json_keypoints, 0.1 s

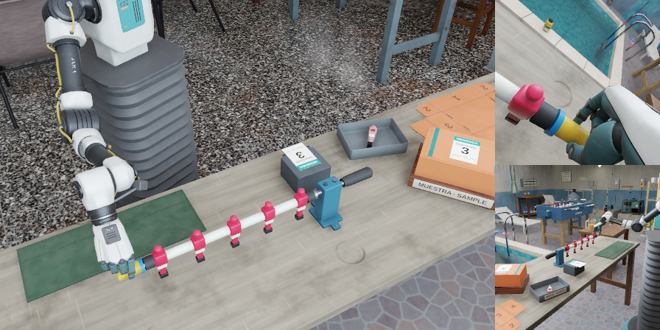R 597 -482 121, -1 -3 -100, 94 -34 0, 10, tips 12 30 123, 17 66 125, 6 45 63, -10 43 56, -22 41 51. Base. Camera 1284 -766 1060, -52 53 -67, 73 68 -2
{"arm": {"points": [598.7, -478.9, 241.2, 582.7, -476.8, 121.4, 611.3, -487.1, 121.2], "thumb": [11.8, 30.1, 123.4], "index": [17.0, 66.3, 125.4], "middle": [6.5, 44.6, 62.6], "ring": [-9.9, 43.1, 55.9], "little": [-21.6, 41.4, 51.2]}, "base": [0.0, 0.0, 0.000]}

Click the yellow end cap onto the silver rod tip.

{"arm": {"points": [603.6, -465.1, 242.0, 593.3, -462.7, 122.1, 612.2, -469.2, 122.0], "thumb": [17.8, 57.6, 112.7], "index": [20.6, 37.2, 113.1], "middle": [6.5, 44.6, 62.5], "ring": [-10.0, 43.4, 55.6], "little": [-20.9, 40.6, 51.4]}, "base": [0.0, 0.1, 0.000]}
